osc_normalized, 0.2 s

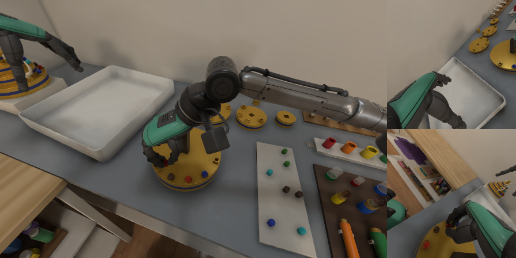R 405 44 91, -1 -1 -100, 3 100 -1, 5, tips 15 37 124, 23 58 125, 6 57 125, -10 43 56, -22 42 51. L 563 303 222, 0 0 -100, -79 61 0, 96, tips 15 12 123, 21 -106 124, 4 -106 125, -13 -107 122, -28 -104 102. Base. Head -3 31. Camera 201 -4 404, 70 -4 -72, -5 -100 1

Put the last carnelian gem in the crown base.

[0.028, 0.091, -0.089, 0.000, 0.000, 0.000, 1.00, 0.000, 0.000, 0.000, 0.000, 0.000, 0.000, 0.000, 0.000, 0.000, 0.000, 0.000, 0.000, 0.000, 0.000, 0.000, 0.000, 0.000, 0.000, 0.000, 0.000, 0.000, -1.00, 0.000, 0.000, 0.000, 0.000, 0.000, 0.000, 0.000, 0.000, 0.000, 0.000, 0.000, 0.000, 0.000, 0.000, 0.000, 0.000, 0.000, 0.000, 0.000, 0.000]
